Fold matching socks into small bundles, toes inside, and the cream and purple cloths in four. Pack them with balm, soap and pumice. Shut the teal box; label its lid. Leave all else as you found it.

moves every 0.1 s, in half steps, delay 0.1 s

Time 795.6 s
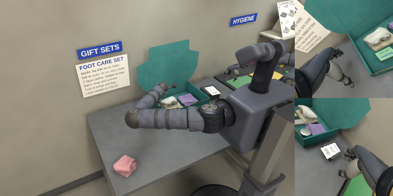C535 R647699586500600500430500571040t515519624i521574625m504574625r488575622l472577609e722635516 L502709526500600501549501413096t515513623i521394624m504394625r488394622l472399604e477656434

L458498426500494500500
L460498427500494500500
L461500430500492500500
L463502431500492500500
L464502429500494500500
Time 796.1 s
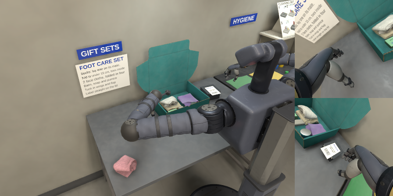C535 R647699586500600500430500571040t515519624i521574625m504574625r488575622l472577609e722635516 L491709506500600501554501416096t515513623i521394624m504394625r488394622l472399604e475653411

L464502427498494499500
L465502425497494501500
L465502425499494502500
L466504423500492500500
L466506423500492500500
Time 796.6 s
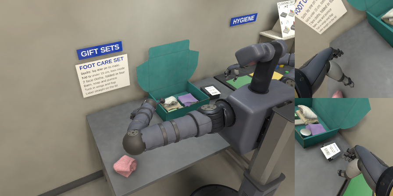C535 R647699586500600500430500571040t515519624i521574625m504574625r488575622l472577609e722635516 L482710487499600500559501419096t515513623i521394624m504394625r488394622l472399604e479647389

L468506424500494500500
L468506424500494500500
L468508424498494499500
L466508428498492499500e540478446
L467510431500492500500e540482450
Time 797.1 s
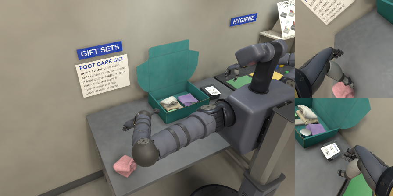C535 R647699586500600500430500571040t515519624i521574625m504574625r488575622l472577609e722635516 L472712464499600500564500424096t515513623i521394624m504394625r488394622l472399604e489638369

L468510433500494500500
L470512439500494500500
L474514445500494500500
R500500500 L476512453500494500500
L477512460500494500500
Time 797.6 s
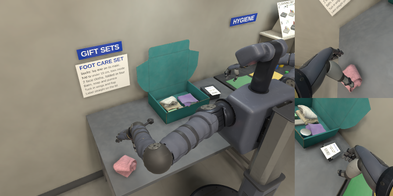C535 R647699586500600500430500571040t515519624i521574625m504574625r488575622l472577609e722635516 L464715448499600501569501427096t515513623i521394624m504394625r488394622l472399604e499633358

L481520466
L482526473500496500500
L486528480
L488528483500498500500
L491522487500498500500
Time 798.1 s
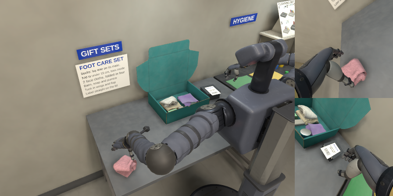C535 R647699586500600500430500571040t515519624i521574625m504574625r488575622l472577609e722635516 L459720439500600501571501430096t515513623i521394624m504394625r488394622l472399604e501632357

L492516489500498500500
L496510494
hold
hold
L500506500
L499516502498498499500
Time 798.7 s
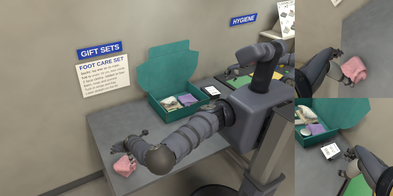C535 R647699586500600500430500571040t515519624i521574625m504574625r488575622l472577609e722635516 L458724437500600501572501431096t515513623i521394624m504394625r488394622l472399604e501633357

L498526504
L498534504498498499500
L500538504498498499500
L499538502498498499500
L499536502
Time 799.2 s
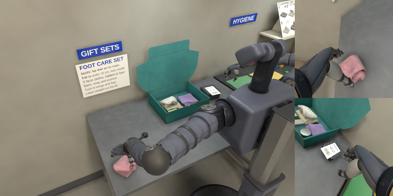C535 R647699586500600500430500571040t515519624i521574625m504574625r488575622l472577609e722635516 L457732437501600499573499432096t515513623i521394624m504394625r488394622l472399604e497637360

L499536502
L499536502
L500536500
L500530500
L500520500e496516505
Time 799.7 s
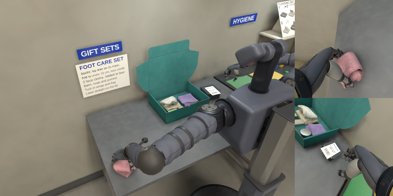C535 R647699586500600500430500571040t515519624i521574625m504574625r488575622l472577609e722635516 L457742438501600499574498432096t515513623i521394624m504394625r488394622l472399604e493642364

hold
L501502498
hold
hold
hold
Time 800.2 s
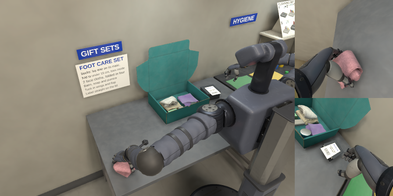C535 R647699586500600500430500571040t515519624i521574625m504574625r488575622l472577609e722635516 L457745438501600499574498432096t515513623i521394624m504394625r488394622l472399604e493644364

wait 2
L500502500
hold
L500502500
L500502500t500499500i500502501m500501500l500498499
Lt500497501i500507502r500508500l500502501
Lt500492502i500509502m500503500l500503502
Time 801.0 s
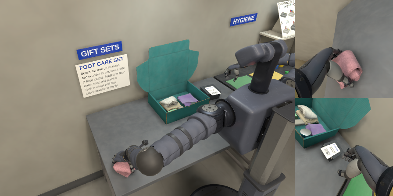C535 R647699586500600500430500571040t515519624i521574625m504574625r488575622l472577609e722635516 L457746438501600499574499432096t515512623i521394624m504394625r488394622l472399604e493644364

L500502500t500495501i500503501m500501500r500505499l500502501
Lt500498501m500501500r500499500l500499500
Lt500499500i500499500m500501500r500502500l500501501
Lt500493502i500505501m500503501r500503500
Lt500484502i500509501m500505500
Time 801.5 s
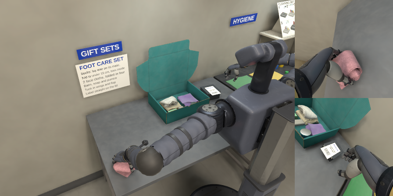C535 R647699586500600500430500571040t515519624i521574625m504574625r488575622l472577609e722635516 L457746438501600499574499432094t515507624i521400626m504396625r488400622l472401605e493644364

Lt501479502i500511501m500506500
L500502500m500505500
Lt501488499i500506500m500504500r500502500l499501500
Lt500492499i500506500m500504501r500504500l500502501
Lm500504500r500504500
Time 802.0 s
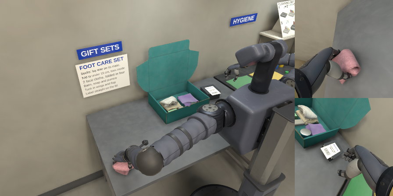C535 R647699586500600500430500571040t515519624i521574625m504574625r488575622l472577609e722635516 L457746438501600499574499432065t516486627i521410627m504403625r488404622l473405607e493644365

Lt500494498i500507499m500506500r500506500l500503501
L501502498t500499499r500507500l499503501
Lt500502499i500503499r500505500l500504501
L501502498498500499500t500510500i500497500r499500500l499500500
Lt499515500i500492500m500499500r500496500l500497499
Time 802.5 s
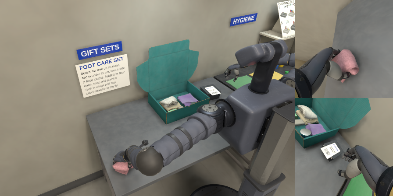C535 R647699586500600500430500571040t515519624i521574625m504574625r488575622l472577609e722635516 L457746438501600499574499432053t516481625i521417626m504409625r488413622l472410609e493644364

Lt500514500i500492500l500496499
Li500493499r500497500
Lt500502499m499501500r500501500l500501501
Lt500497500i500501500r500505500l500505502
Lt500488500i500506501m500503500
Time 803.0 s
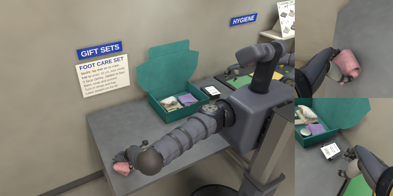C535 R647699586500600500430500571040t515519624i521574625m504574625r488575622l472577609e722635516 L457746438501600498574498432073t515497625i521408625m504409625r487409622l472407608e493644365

Lt501480499i500512501m500507500r500505500l500504501
Lt501481499i500511500l500503500
Lt500489498i500509499m500507499r500505500l500505500
L500504500t500496499i500507499m500507499r500508500l500506500
Lt499501500i500504500m500504500r500506500l500504500
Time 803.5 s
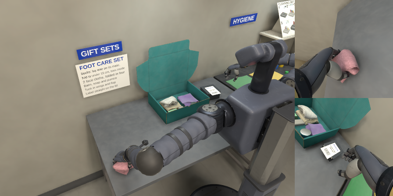C535 R647699586500600500430500571040t515519624i521574625m504574625r488575622l472577609e722635516 L457746438501600498574498432044t516477624i521419626m504416625r488416622l472415609e493644365

Lt499508501i500499500m500499501r500499500l500499500
Lt499514501i500495500m500494501r500493500l500495500
Lt500514500i500493500m500494500r500492500l500493500
L500502500t500512500i500493500m500495500r500495500
Lt500509500i500495500m500496500
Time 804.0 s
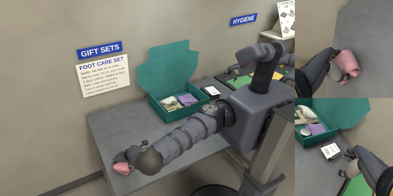C535 R647699586500600500430500571040t515519624i521574625m504574625r488575622l472577609e722635516 L457746438501600499574498432056t515488624i521417625m504416625r488415622l472413610e492644365

Lt500502500
Lt500498500i500499500m500499500r500501500
Lt500493500i500503500m500501500r500506500l500506500
Lt501486500i500508500m500504500
Lt501479499i500512500m500506500r500505500l500505499
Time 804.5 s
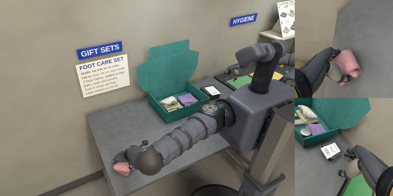C535 R647699586500600500430500571040t515519624i521574625m504574625r488575622l472577609e722635516 L457746438501600498574498432062t515491624i521413625m504414625r487416622l473415610e492644365

Lt501480498i500513500m500507500r500504500l500503500
Lt501485497i500512499m500508499r500506500l500506500
L501504498t500494499i500509499m500508500r500509500l500508500
Lt499500500i500504499m500505500r500506500l500506500
Lt499507501i500499500m500500501r500501500l500499500
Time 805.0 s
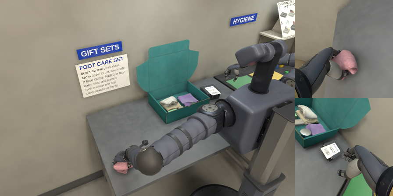C535 R647699586500600500430500571040t515519624i521574625m504574625r488575622l472577609e722635516 L457746438501600499574498432029t516470623i521427625m504425625r488426622l473424609e492644365

Lt499513502i500495501m500496501r500495500l500495500
Lt499513502i500494501m500495501r500494500l500494500
L500502500t500511501i500493501
Lt500508500i500494500m500496500
L498502499r500499500
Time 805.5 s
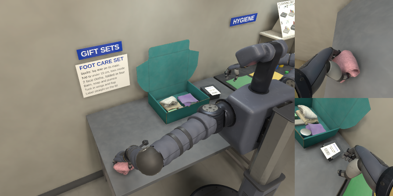C535 R647699586500600500430500571040t515519624i521574625m504574625r488575622l472577609e722635516 L457746438501600498574498432048t515485625i521423625m504422625r487421622l473419609e492644365

hold
Lt500499500
Lt501492499i500503500m500501500r500505500l500505500
Lt501484498i500507499m500504499
Lt501478496i500511499m500506499
Lt501483497i500510499m500506499r500503500l500503500
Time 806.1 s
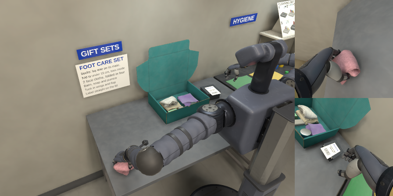C535 R647699586500600500430500571040t515519624i521574625m504574625r488575622l472577609e722635516 L457746438501600498574498432045t516481624i521422625m504421625r487424622l473423609e492644365

Lt500493499m500504500r500504500l500504500
Lt500501501i500503500m500504500r500506500l500506500
Lt499504502m500502501r500505500
Lt499505502i500500501r500504500l500504500
Lm500501501r500503500l500503500
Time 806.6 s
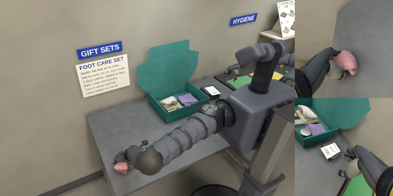C535 R647699586500600500430500571040t515519624i521574625m504574625r488575622l472577609e722635516 L457746438501600498574498432026t516470623i521430624m504429624r487431622l472429609e492644365

hold
L500502500i500501500m500502500r500503500l500502500
Ll500502500
Lt500502500i500499500m499500500r500499500l500499500
Lt500505500i500497500m500497500r500494500l500494500
Lt500508500i500494500m500494500r500490500l500490500
L500500500i500494500r500491500l500491500
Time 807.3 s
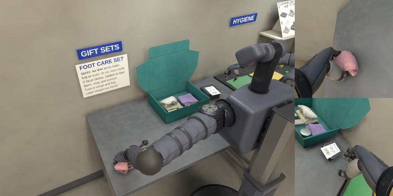C535 R647699586500600500430500571040t515519624i521574625m504574625r488575622l472577609e722635516 L457746438501600498574498432033t515477624i521429625m504429625r487431622l472429609e492644365

Lt500506500i500495500m500495500
Lt500500501i500500501m500501500r500500499l500501500
Lt501492500i500503500r500506500l500506500
Lt501483497i500507499m500505499
L500502500t501479495i500510498m500505499
